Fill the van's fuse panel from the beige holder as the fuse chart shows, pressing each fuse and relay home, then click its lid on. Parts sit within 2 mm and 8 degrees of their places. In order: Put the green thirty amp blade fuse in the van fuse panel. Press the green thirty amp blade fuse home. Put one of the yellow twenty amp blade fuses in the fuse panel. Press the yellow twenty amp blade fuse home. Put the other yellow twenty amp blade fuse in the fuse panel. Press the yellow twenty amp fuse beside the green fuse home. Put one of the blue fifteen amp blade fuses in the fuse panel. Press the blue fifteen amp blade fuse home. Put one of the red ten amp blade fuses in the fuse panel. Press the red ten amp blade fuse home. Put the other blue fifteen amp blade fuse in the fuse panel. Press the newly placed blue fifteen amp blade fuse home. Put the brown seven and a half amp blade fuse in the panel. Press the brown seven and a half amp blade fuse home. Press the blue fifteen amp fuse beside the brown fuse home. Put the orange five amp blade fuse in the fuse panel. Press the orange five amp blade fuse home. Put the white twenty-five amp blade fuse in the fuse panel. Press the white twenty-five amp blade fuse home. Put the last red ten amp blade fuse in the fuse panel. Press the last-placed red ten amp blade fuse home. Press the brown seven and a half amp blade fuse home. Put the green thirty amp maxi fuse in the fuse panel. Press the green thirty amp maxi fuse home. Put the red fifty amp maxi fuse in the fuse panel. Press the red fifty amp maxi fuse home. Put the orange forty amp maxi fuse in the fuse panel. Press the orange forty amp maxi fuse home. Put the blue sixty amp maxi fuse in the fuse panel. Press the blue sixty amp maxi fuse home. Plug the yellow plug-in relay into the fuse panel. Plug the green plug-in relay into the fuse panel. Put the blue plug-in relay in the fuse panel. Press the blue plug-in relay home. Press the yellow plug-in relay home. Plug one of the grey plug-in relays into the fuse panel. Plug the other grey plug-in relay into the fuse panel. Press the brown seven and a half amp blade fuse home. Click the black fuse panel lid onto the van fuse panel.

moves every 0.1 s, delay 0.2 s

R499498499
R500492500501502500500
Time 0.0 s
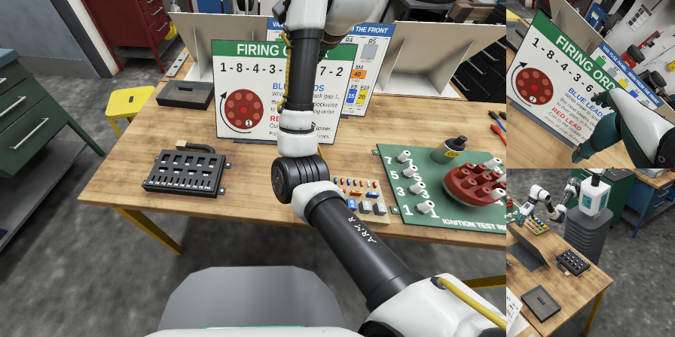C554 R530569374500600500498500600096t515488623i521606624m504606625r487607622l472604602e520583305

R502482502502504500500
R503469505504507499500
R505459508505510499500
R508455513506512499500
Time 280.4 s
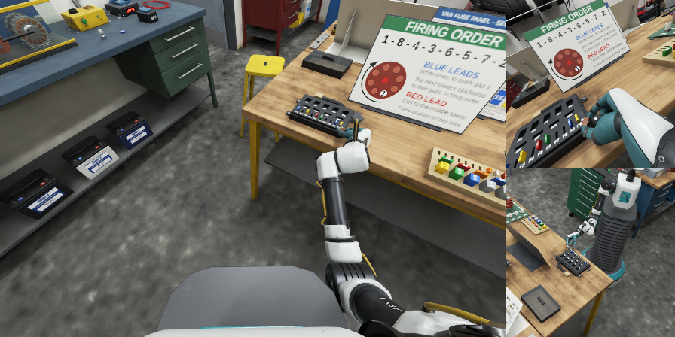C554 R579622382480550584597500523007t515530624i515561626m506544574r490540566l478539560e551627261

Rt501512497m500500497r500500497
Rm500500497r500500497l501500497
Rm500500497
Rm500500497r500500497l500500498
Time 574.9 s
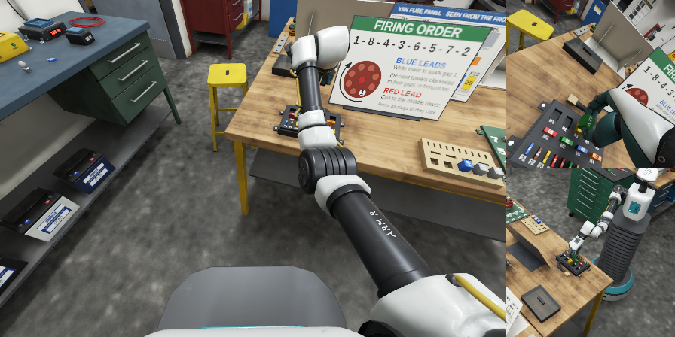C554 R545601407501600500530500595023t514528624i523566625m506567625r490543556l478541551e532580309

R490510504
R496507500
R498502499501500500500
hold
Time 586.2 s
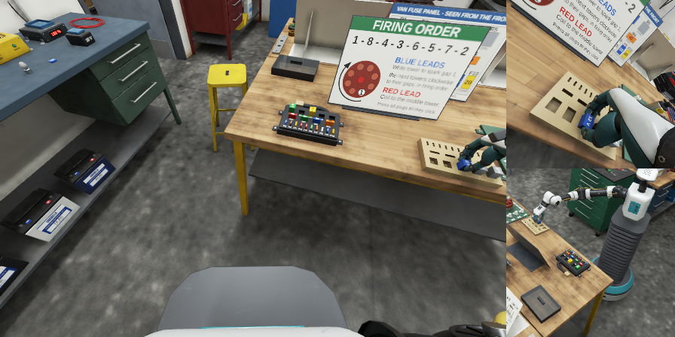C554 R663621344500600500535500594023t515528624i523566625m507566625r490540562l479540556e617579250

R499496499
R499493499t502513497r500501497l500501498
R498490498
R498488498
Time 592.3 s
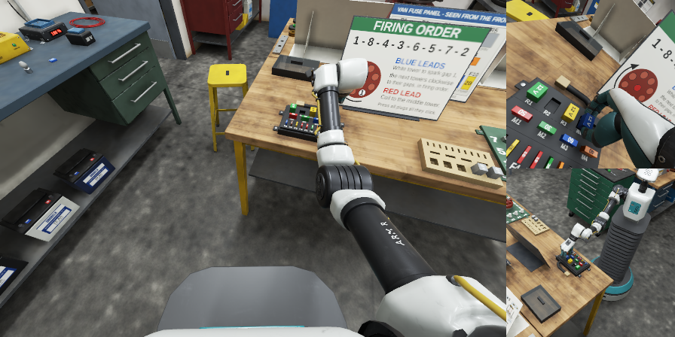C554 R564617404498600500529500596022t515528624i524565625m506565625r490543556l478542551e545591305

R499520498t503528490i498487496m500487495
hold
R499519498
hold
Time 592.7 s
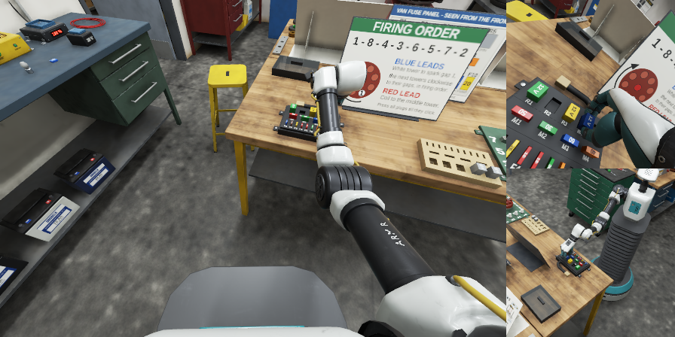C554 R564617404498600502529499596022t515528624i524565625m507565624r489543556l478542551e545591306

hold
R498513498
R498508498
R498504499
R498500499
R498498498
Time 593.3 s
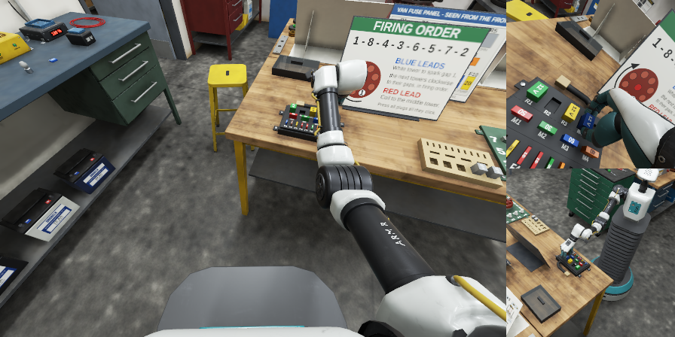C554 R564617404498600500529500596022t515528624i524565625m507565624r489543556l478542551e545591305

R498496498
R498496499
hold
hold
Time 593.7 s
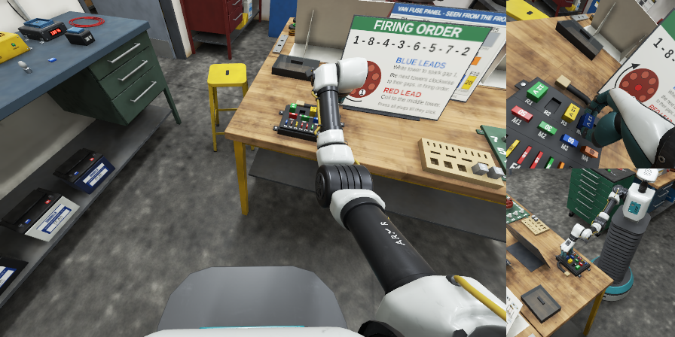C554 R564617403498600499529501596022t515528624i524565625m507565625r489543556l478542551e544591304

R498497498
hold
R498499499
R498503499
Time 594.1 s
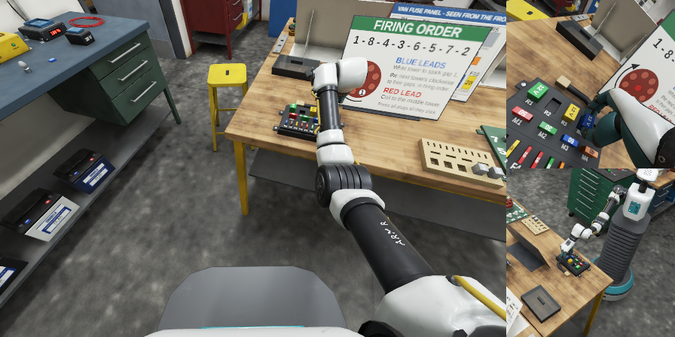C554 R564616403498600499529501596022t515528624i524565625m507565625r489543556l478542551e544591304

R498507498
R498511498
R498514498
R498517498
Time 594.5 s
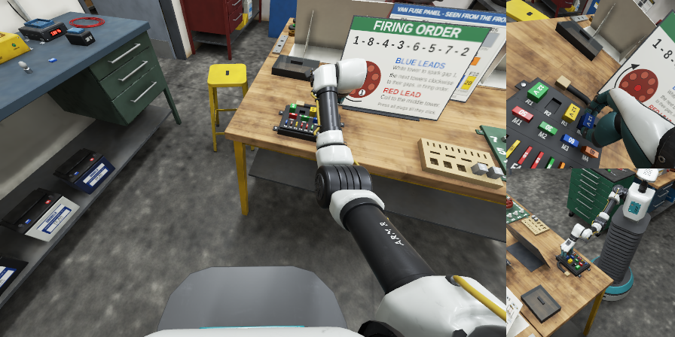C554 R564617404498600500529500596022t515528624i524565625m507565624r489543556l478542551e544591305

R499518498
R499518497
hold
hold
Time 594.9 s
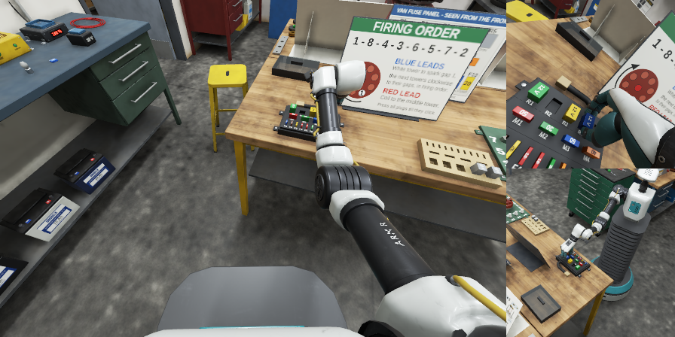C554 R564617404498600501529499596022t515528624i524565625m507565624r489543556l478542551e545591306

R499512498
R499507498
R499503499
R499500498
R499498498
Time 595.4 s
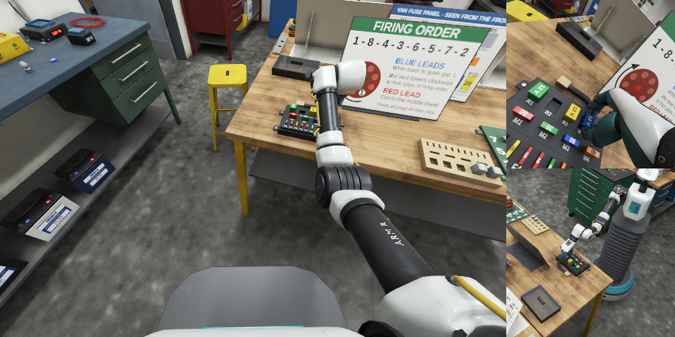C554 R564617404498600500529500596022t515528624i524565625m507565624r489543556l478542551e544591305

R499498497
hold
R499499497
R499500497
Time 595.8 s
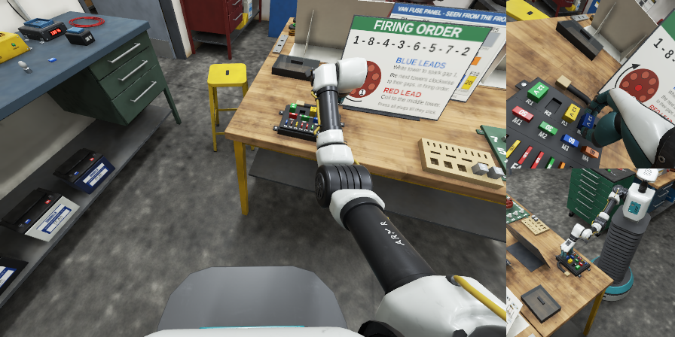C554 R564617403498600499529501596022t515528624i524565625m507565625r489543556l478542551e544591304

R499501497
hold
R499502498
hold
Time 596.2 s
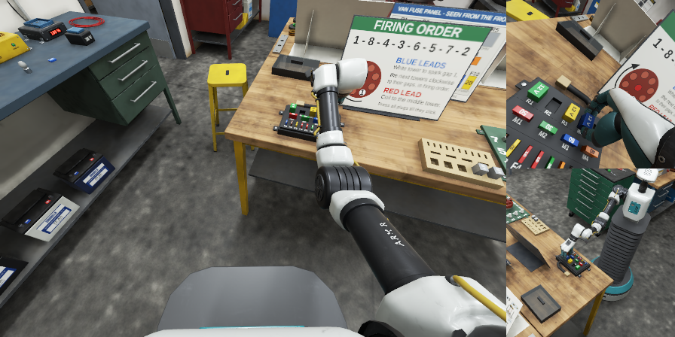C554 R564617403498600500529501596022t515528624i524566625m507565625r489543556l478542551e544591304

hold
R499499498500500501500
R499497499
R499495499500500502500
R499494499500500502500
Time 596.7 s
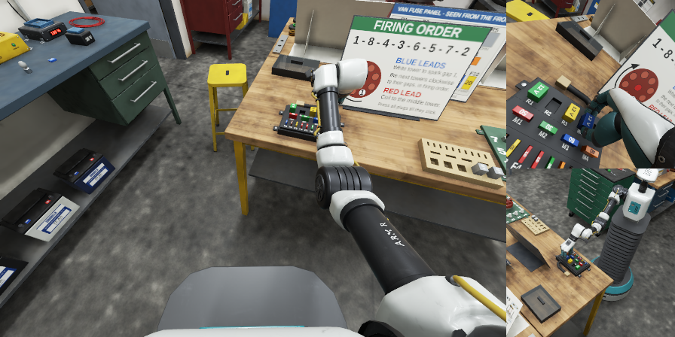C554 R564617403497600500529501596022t515528624i524566625m507565625r489543556l478542551e544591304

R499494499501500502500
hold
R498495498
hold
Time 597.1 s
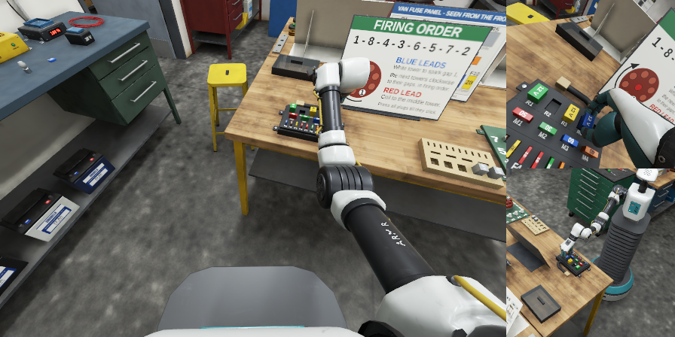C554 R563616403495600500529501596022t515528624i524566625m507565625r489543556l478542551e545591304

R498496499500499501500
hold
R500499499
Rm499486494r500501499l500500499
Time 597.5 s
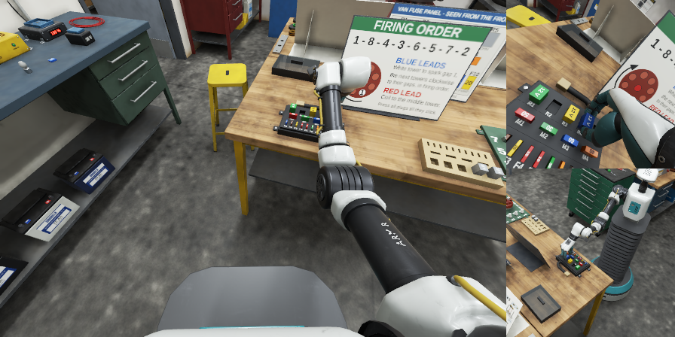C554 R563615403494600501528501596022t515528624i524566625m507566625r489543556l478542551e545591304

hold
R500497499
R500498499
R500499499
R499501498
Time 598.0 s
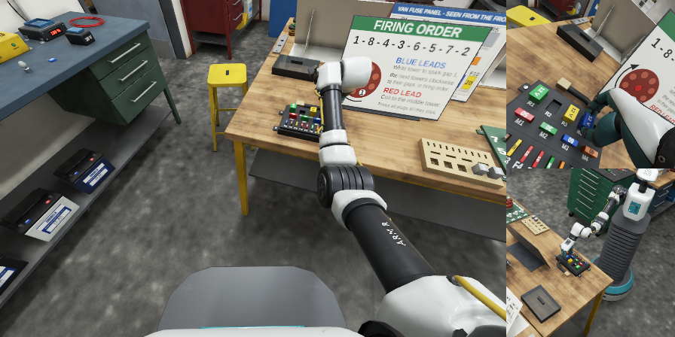C554 R563615403494600500528501596022t515528624i524566625m507565625r490543556l478542551e545591304

R499501498
R499501498
hold
hold
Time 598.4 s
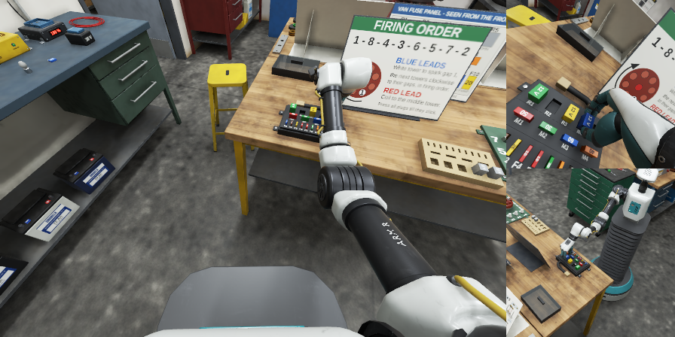C554 R564616403494600500528501596022t515528624i524566625m507565625r490543556l478542551e546592304

hold
R499499499
R499500499500500499500
R499502499
R499504498
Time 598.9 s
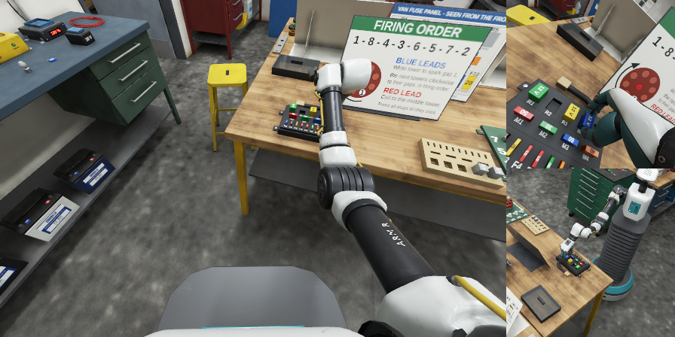C554 R564617403494600501528501596022t515528624i524566625m507565625r490543556l478542551e546592304

R499507498
R499510498499500499500
R499514498
R498517498
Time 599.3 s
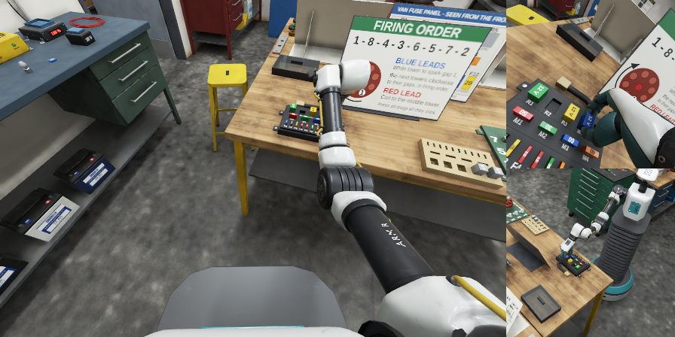C554 R564617403495600501528500596022t516528624i524565625m507565624r490543556l478542551e545592304

R499517498498500500500
hold
hold
R499510498498500501500
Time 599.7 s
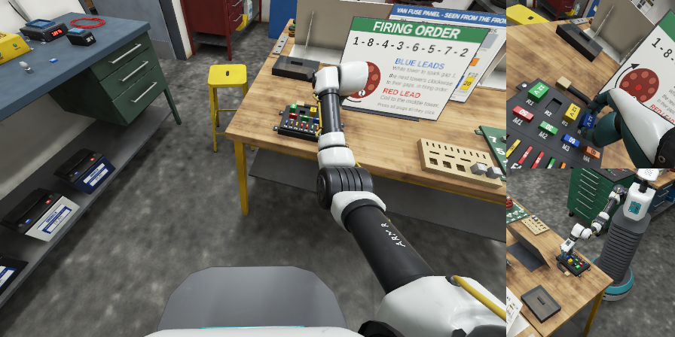C554 R564617404496600502528499596022t516528624i524565625m507565624r490543556l478542551e546592305

R499505498
R499501498
R499497498
R499495498498500500500
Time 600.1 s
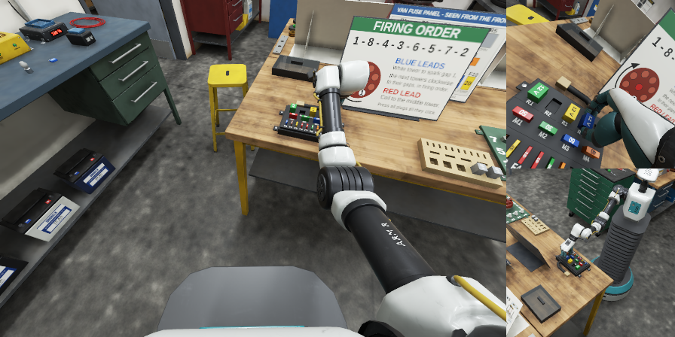C554 R564617404495600501528500596022t516528624i524565625m507565624r490543556l478542551e546592305

R498495499497500499500
R498495499496500497500
R498496498496500497500
R499498498
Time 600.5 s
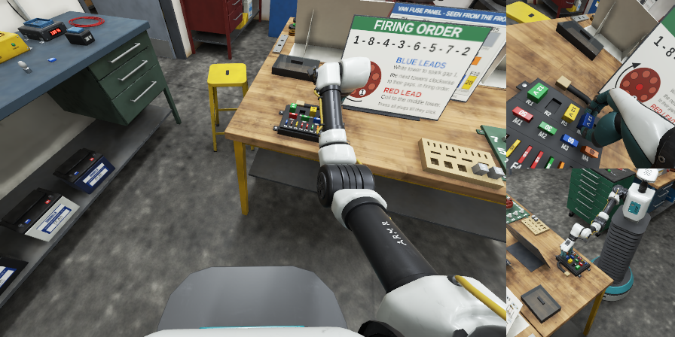C554 R564616403495600498529503596022t516528624i524565625m507565624r490543556l478542551e545590305

R499499498
R499500498
hold
R498500499
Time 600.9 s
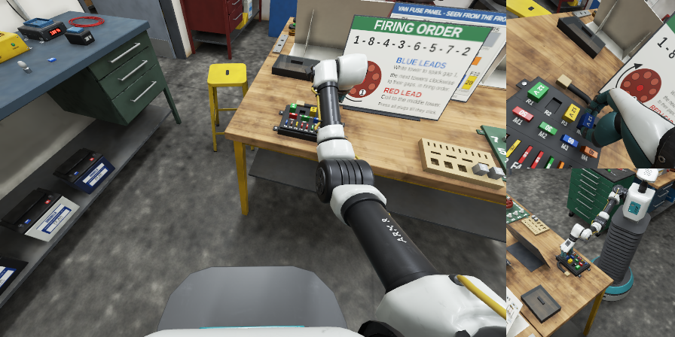C554 R564616403498600495529505596022t516528624i524565625m507565624r490543556l478542551e544588306

hold
hold
R499501499501500500500
R499501498502500501500
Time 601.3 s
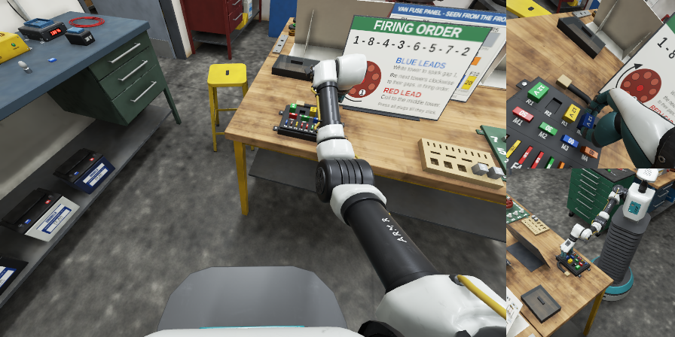C554 R563616403498600495529505596022t516528624i524565625m507565624r490543556l478542551e544588306

R500501497503500502500
R500501497503500503500
R500501497503500502500
hold
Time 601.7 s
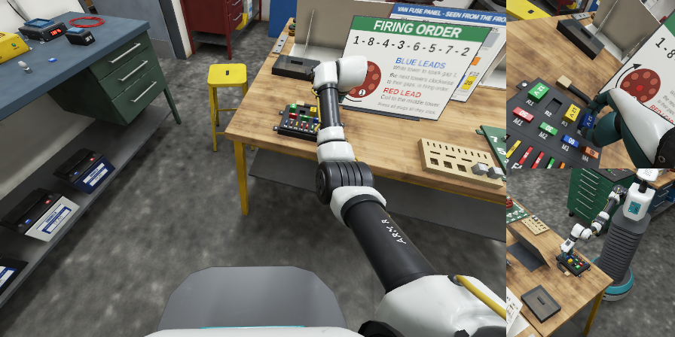C554 R564617403496600498529503596022t516528624i524565625m507565624r490543556l478542551e545590305

hold
hold
R499499498
R499497498
R500497498500500501500
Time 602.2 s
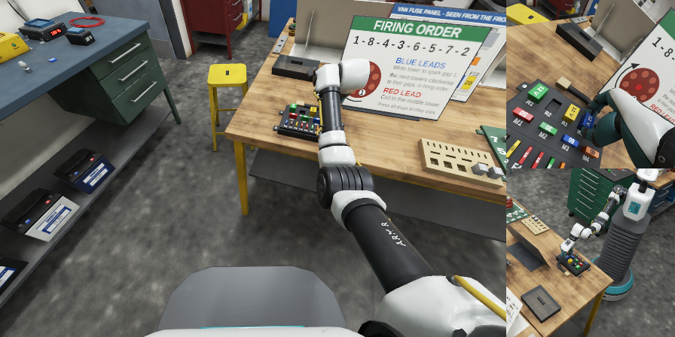C554 R564617403495600501529501596022t516528624i524565625m507565624r490543556l478542551e545591304

hold
hold
hold
R499498498
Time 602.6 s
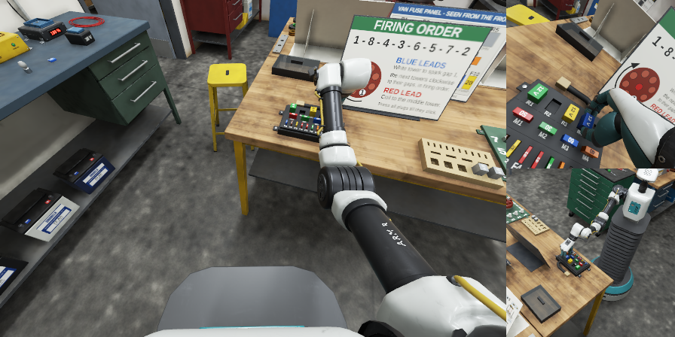C554 R564616403494600501529501596022t516528624i524565625m507565624r490543556l478542551e545591304

hold
hold
R499499498
R499499498500501500500
hold
R499500498
hold
R499500497
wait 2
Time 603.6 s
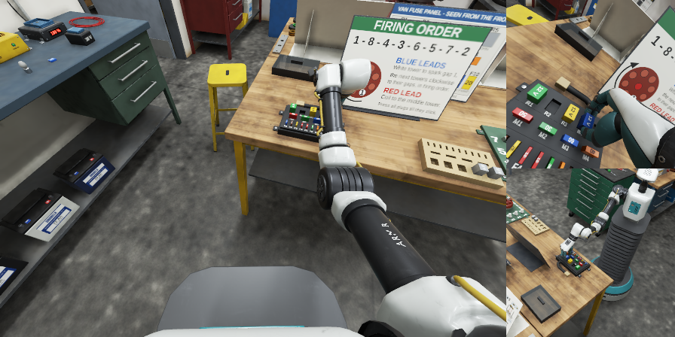C554 R564616403494600501529501596022t515528624i524565625m507565624r490543556l478542551e545592304

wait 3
R499498498
R499496498
R499494499499500499500
R498493499499500498500
hold
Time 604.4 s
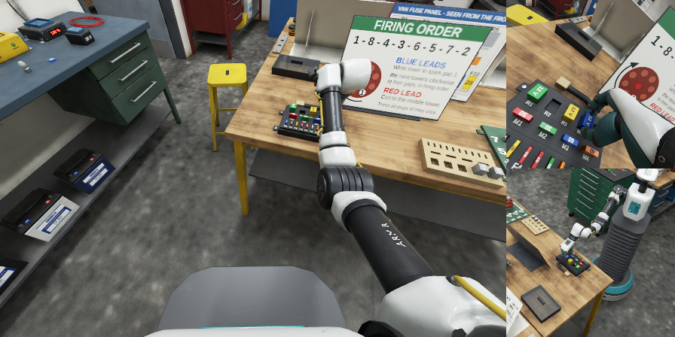C554 R564616402494600501530501596022t516528624i524565625m507565625r490543556l478542551e545592303

R499495498
R499496498500500499500
R499497498
hold
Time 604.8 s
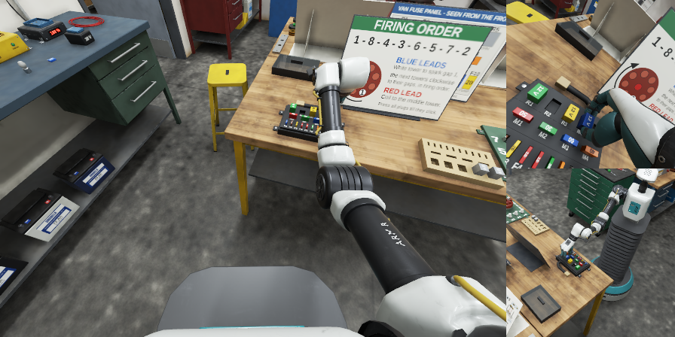C554 R564616402496600500529501596022t516528624i524566625m507566625r490543556l478542551e545591304

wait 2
R500497498
R500497498500500499500
R500498498
R499499498
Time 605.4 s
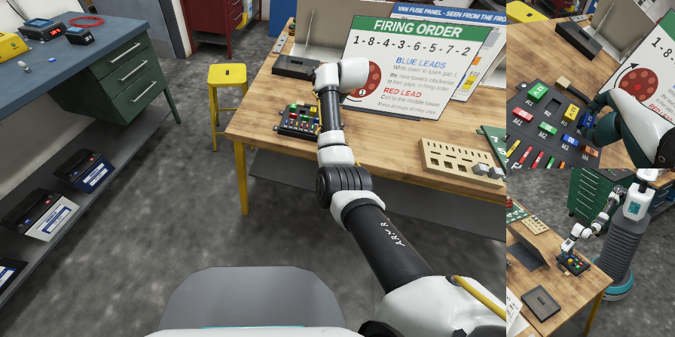C554 R564616402496600500529501596022t516528624i524566625m507565625r490543556l478542551e545591304

R499501498
R499502498
R499503498
hold
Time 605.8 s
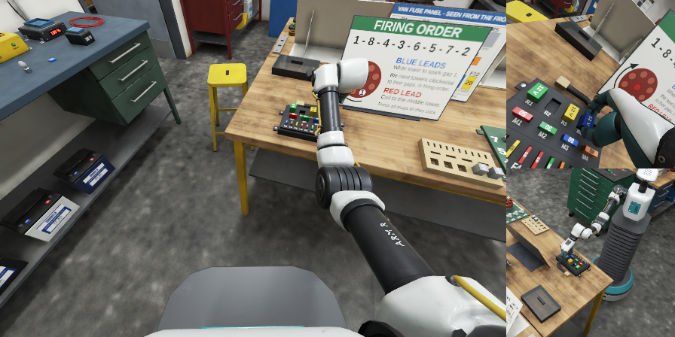C554 R564616403497600501529500596022t516528624i524565625m507565625r490543556l478542551e545592304

hold
hold
R500500498
R499497498
R499495498
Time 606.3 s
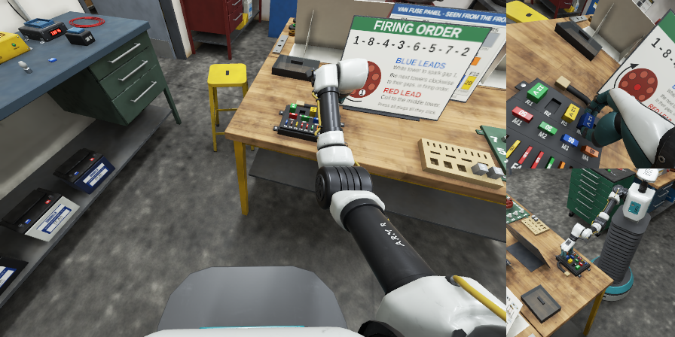C554 R564616403497600500529501596022t516528624i524565625m507565625r490543556l478542551e545591304

R499493499
R499492499499500498500
R499491499499500497500
hold
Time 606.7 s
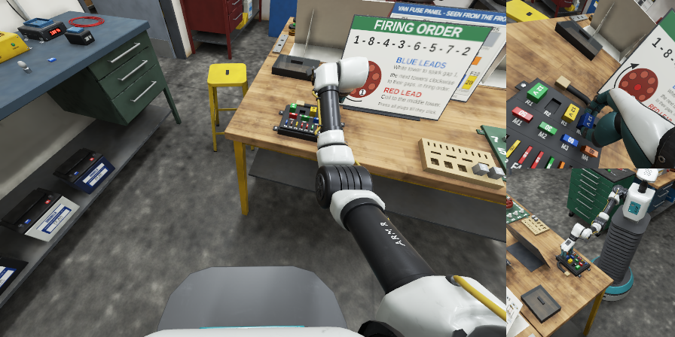C554 R564616402497600499529502596022t516528624i524565625m507565625r490543556l478542551e544591304

R498499498499500499500
hold
R499500499
R499499499
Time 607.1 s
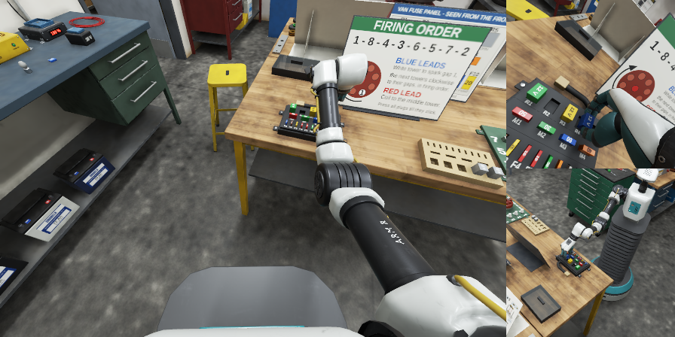C554 R564615403500600498530502596022t515528624i524565625m507565625r490543556l478542551e544590305

R499499499
Rt503527490m498485494
hold
hold
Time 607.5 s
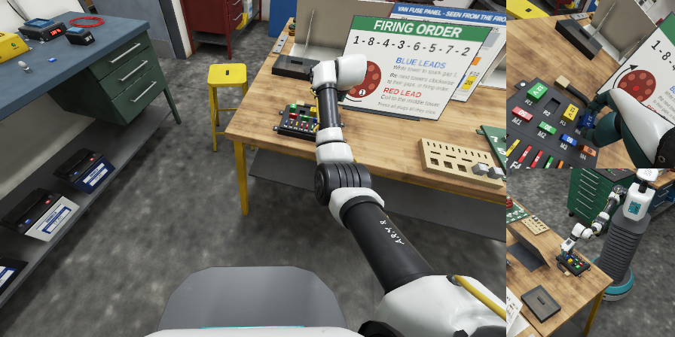C554 R564615403500600498530502596022t516528624i524565625m507565625r490543556l478542551e544590305

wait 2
R499499499
R499500499
R499501499
R499501498
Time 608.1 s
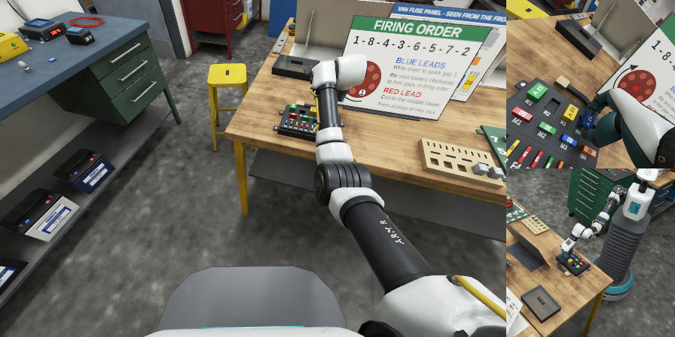C554 R564615403500600498529502596022t516528624i524566625m506565625r490543556l478542551e544590305

hold
hold
R499503498
R498506498
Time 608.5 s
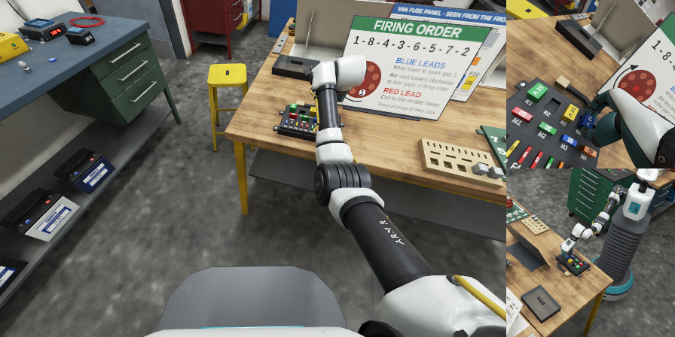C554 R564615403500600498529502596022t516528624i524565625m506565625r490543556l478542551e544590305

R498509498
R498511498
R499513497
R499514497
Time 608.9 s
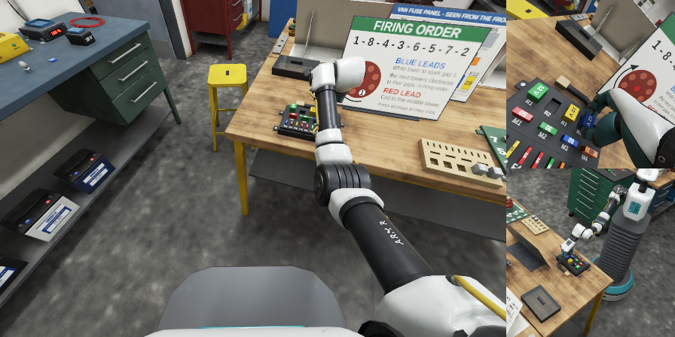C554 R564617403500600499529501596022t515528624i524565625m506565624r490543556l478542551e544590305

R499515497
R498516497t503528489m500487495
R499516497
hold
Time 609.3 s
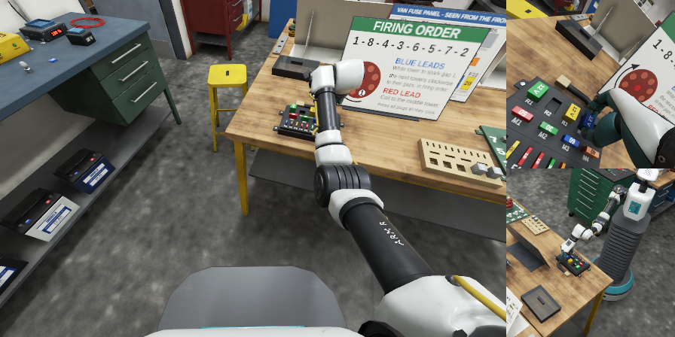C554 R564617404500600500529500596022t515528624i524565625m506565624r490543556l478542551e544591306

hold
hold
R498510497
R499505498
R499501498
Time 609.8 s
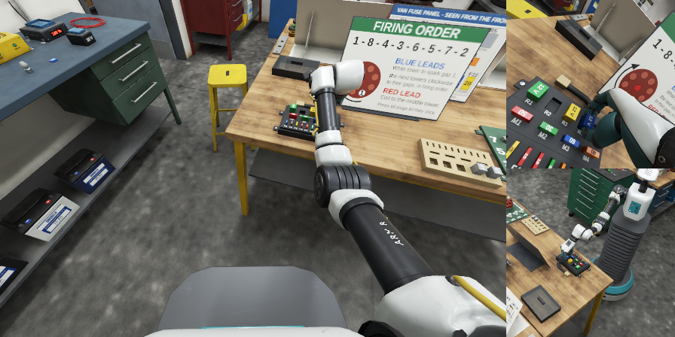C554 R564617404500600500530500596022t515528624i524565625m507565624r490543556l478542551e544591306

R499497498
R499494498
R499491498
R499490497499499500500
